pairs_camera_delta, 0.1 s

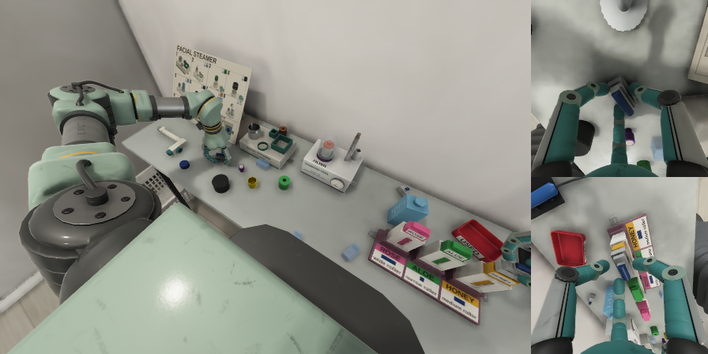R 532 180 397, 0 60 80, -100 7 -4, 33, tips 0 -25 147, 26 15 147, -16 9 147. L -178 -76 776, 0 59 81, 20 -79 57, 32, tips 0 24 148, 21 -13 147, -21 -13 147. Base. Camera 601, 0 -59 -81

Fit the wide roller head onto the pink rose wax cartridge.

R: position x=+0 y=+1 z=+2 rotation rx=+0.6 ry=+0.0 rz=+0.0 grip=-15 thumb thumb_x=+0 thumb_y=+6 thumb_z=-1 index index_x=-6 index_y=-3 index_z=-1 middle middle_x=+6 middle_y=-3 middle_z=-2 | L: position x=+0 y=+1 z=+1 rotation rx=-0.1 ry=+0.0 rz=+0.1 grip=-15 thumb thumb_x=+0 thumb_y=-3 thumb_z=-2 index index_x=-5 index_y=+3 index_z=-2 middle middle_x=+2 middle_y=+2 middle_z=-2 | base forward=+0 left=+0 turn_left=+0.0
